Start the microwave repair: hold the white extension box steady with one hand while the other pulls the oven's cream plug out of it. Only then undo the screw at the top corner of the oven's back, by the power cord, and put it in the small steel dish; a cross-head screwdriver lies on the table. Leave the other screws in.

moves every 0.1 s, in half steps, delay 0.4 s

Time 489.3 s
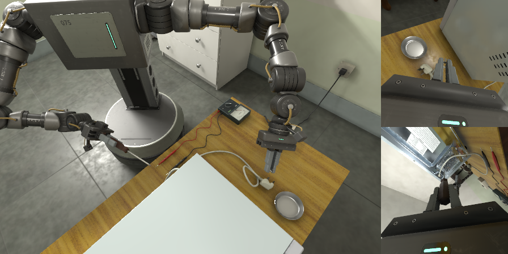C554 R420659344585501448528584547022e305637364 L557664311483571432402483506008e558590416

L549560466496506486500
L532554477498504492500
L515538486498502495500
L506526494
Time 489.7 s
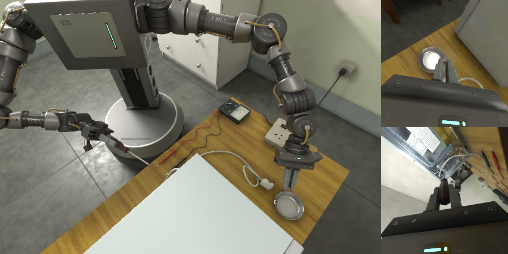C554 R420659343585501448528584547022e305637364 L571675302486571431401494514008e554593403

L500512500
hold
hold
hold
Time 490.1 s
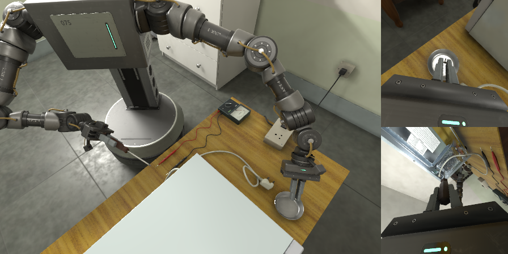C554 R420659343585501448528584547022e305637364 L577685298488571431401500517008e547604391

L499506497
L500514496
L498526492
L499532490
L499538490
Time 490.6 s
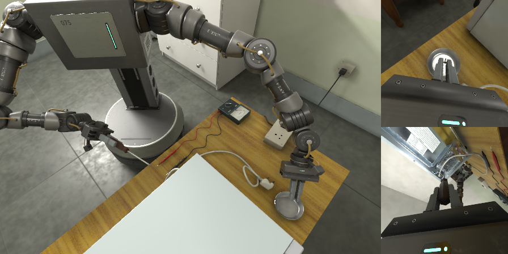C554 R420659343585501448528584547022e305637364 L577685298489571430401500517008e547605391

L500536491
L498530495
L499522497
L500514500
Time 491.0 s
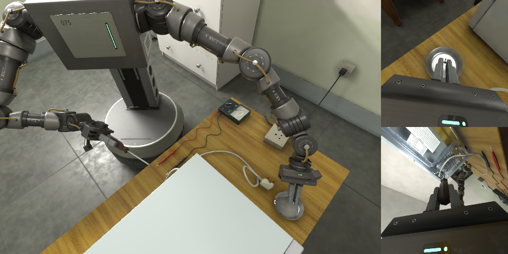C554 R420659343585501448528584547022e305637364 L577692296488571430401500517008e543613387

L500508500500500500516
L500504500
hold
hold
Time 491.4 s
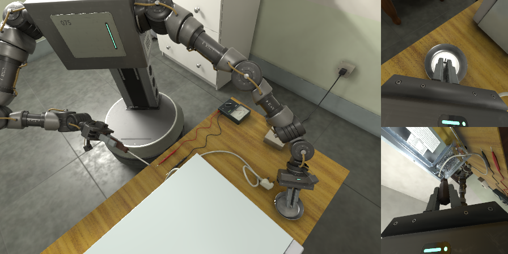C554 R420659343585501448528584547022e305637364 L577697295488571431401500517008e539619384

hold
hold
hold
hold
